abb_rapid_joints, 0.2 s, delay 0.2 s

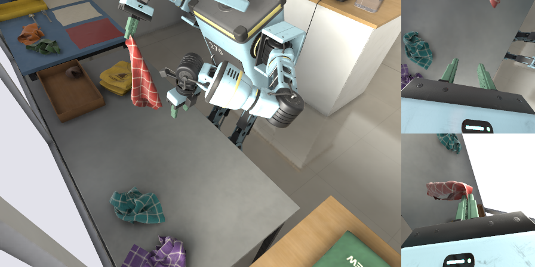R joints 147 31 -87 104 90 -79 -10, 518 -66 456, 60 23 -77, 80 -12 59, 2. L joints 115 50 -71 102 101 -96 -28, 501 224 293, 7 -25 -97, -99 -14 -4, 45. Torso joints 436. Base. Camera 845 805 954, -39 -52 -76, -80 60 0
T_ROB_R: MoveAbsJ [146.5,31.2,-86.6,104.4,90.2,-79.3,-10.4], vmax, fine, tool0;
T_ROB_R: g_MoveTo 2.3;
T_ROB_L: MoveAbsJ [115.2,50.1,-71.1,102.2,100.8,-95.5,-28.0], vmax, fine, tool0;
T_ROB_L: g_MoveTo 45.2;
Set_torso [436.2];
Set_base [0.0,0.0,0.0];

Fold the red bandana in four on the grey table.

T_ROB_R: MoveAbsJ [146.0,30.9,-86.2,104.2,90.6,-78.8,-12.6], vmax, fine, tool0;
T_ROB_R: g_MoveTo 3.1;
T_ROB_L: MoveAbsJ [114.9,50.5,-70.9,101.5,101.0,-95.9,-30.4], vmax, fine, tool0;
Set_base [0.0,-0.1,0.0];
